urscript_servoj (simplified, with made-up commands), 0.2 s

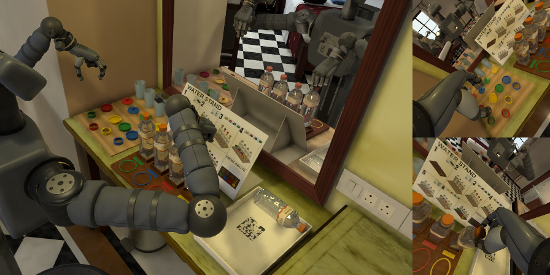R joints 96 57 -74 120 71 -89 60, 510 -216 244, 0 0 -100, 100 0 0, 12, tips 15 28 124, 15 65 125, 7 45 63, -10 43 56, -22 42 51. L joints 52 63 -10 119 84 -102 15, 448 318 278, 0 0 -100, -90 43 0, 53, tips 15 -13 124, 24 -80 125, 6 -81 125, -10 -40 66, -22 -39 60. Torso joints 641. Base. Camera -126 -820 966, 59 53 -62, 71 -70 7
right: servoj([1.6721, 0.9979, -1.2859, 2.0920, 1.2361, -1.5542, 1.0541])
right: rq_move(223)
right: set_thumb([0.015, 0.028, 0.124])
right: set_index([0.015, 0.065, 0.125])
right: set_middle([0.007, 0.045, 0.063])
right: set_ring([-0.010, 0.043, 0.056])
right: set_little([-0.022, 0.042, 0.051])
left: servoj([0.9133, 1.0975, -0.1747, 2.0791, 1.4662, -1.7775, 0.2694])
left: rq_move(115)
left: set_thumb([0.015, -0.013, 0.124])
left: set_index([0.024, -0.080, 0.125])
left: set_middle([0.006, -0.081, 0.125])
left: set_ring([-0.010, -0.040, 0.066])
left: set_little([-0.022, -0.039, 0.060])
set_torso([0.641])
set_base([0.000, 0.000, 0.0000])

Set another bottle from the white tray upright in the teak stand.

right: servoj([1.6739, 0.9943, -1.2866, 2.0923, 1.2325, -1.5631, 1.0682])
right: rq_move(255)
right: set_thumb([0.016, 0.046, 0.119])
right: set_index([0.018, 0.049, 0.120])
right: set_ring([-0.010, 0.043, 0.057])
left: servoj([0.9110, 1.0990, -0.1724, 2.0802, 1.4673, -1.7766, 0.2693])
left: rq_move(116)
left: set_index([0.024, -0.080, 0.126])
left: set_ring([-0.010, -0.040, 0.065])
left: set_little([-0.021, -0.039, 0.060])
set_base([0.000, 0.000, 0.0003])
